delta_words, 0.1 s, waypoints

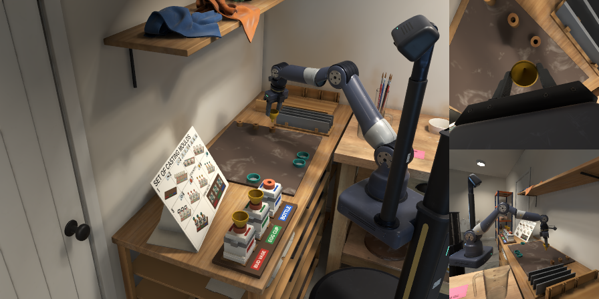R 226 893 1911, -10 98 16, 83 -1 56, 53. Base. Camera 1050, 0 50 87, 100 1 0

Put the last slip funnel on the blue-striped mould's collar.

R left 15 up 29 near 110 ccw 3 close 10 B501499500
